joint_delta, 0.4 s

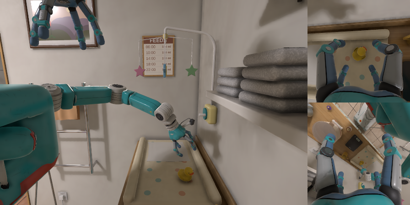R joints 135 29 -64 70 132 -114 -5, 291 10 1507, 0 0 -100, 0 100 0, 126, tips 0 -73 123, 72 0 123, 0 72 123, -72 0 123. L joints 68 64 -76 85 -118 57 -2, 618 391 1074, 51 12 -85, 60 -75 26, 84, tips 0 49 123, 48 0 123, 0 -48 123, -48 0 123. Torso joints 607. Camera 490 -353 1440, -4 98 -19, 100 4 -1

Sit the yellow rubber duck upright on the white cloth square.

R500496508490495491500500 L479497540502489521488500t500499500m500500500r500500500 T458
